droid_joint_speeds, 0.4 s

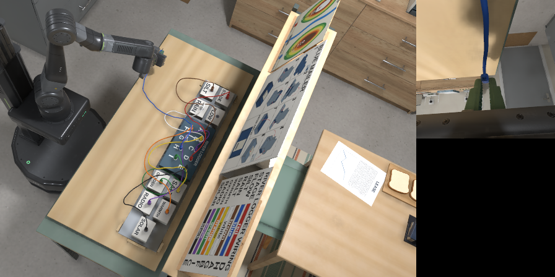R joints -38 23 90 60 47 92, 402 408 69, -1 80 -60, -100 -1 0, 11. Torso joints 305. Base. Camera 859 -644 1667, -4 43 -90, 90 41 16

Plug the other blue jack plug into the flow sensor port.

[-0.01, 0.08, -0.84, -1.03, 1.01, 0.62, 1.00, 0.000, 0.000, 0.000, 0.000]
